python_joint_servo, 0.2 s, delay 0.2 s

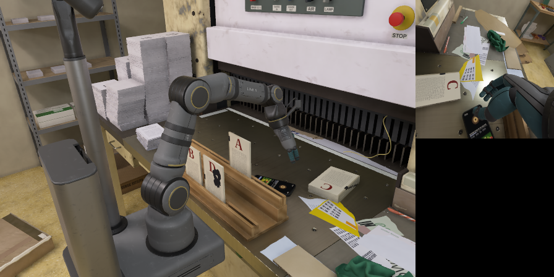R joints -12 18 -7 93 -21 66 144, 524 -19 1029, 49 15 -86, -46 -79 -40, 23, tips 13 21 104, 17 56 105, 4 58 105. Torso joints 548. Base. Camera -235 -703 1565, 48 77 -42, 83 -55 -6
arm.servo_j([-0.211, 0.312, -0.128, 1.626, -0.366, 1.148, 2.517])
arm.gripper.move(0.023)
arm.move_thumb(0.013, 0.021, 0.104)
arm.move_index(0.017, 0.056, 0.105)
arm.move_middle(0.004, 0.058, 0.105)
torso.move(0.548)
base.move(0.000, 0.000, 0.000)

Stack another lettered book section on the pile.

arm.servo_j([-0.392, -0.052, -0.021, 1.930, -0.648, 1.159, 2.391])
arm.move_thumb(0.013, 0.021, 0.105)
arm.move_index(0.017, 0.057, 0.105)
arm.move_middle(0.004, 0.057, 0.105)
